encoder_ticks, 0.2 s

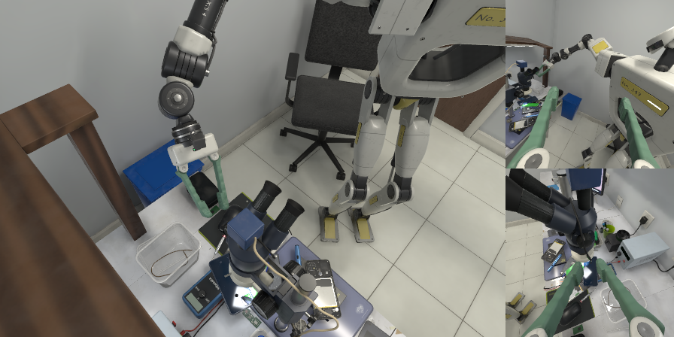R joints 18 109 -45 88 11 34 -101, 499 -694 320, 66 35 -67, 56 -82 12, 27. L joints 93 35 -41 104 -64 53 -105, 416 48 634, -50 -85 -16, -87 48 12, 124. Torso joints 515. Camera 857 -642 960, -59 5 -81, 0 100 5
2247,3291,1539,3052,2174,2434,895,27,3109,2449,1583,3234,1323,2648,852,124,515

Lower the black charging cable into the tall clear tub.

2256,3286,1549,3044,2152,2457,876,27,3110,2449,1583,3234,1323,2648,852,124,515
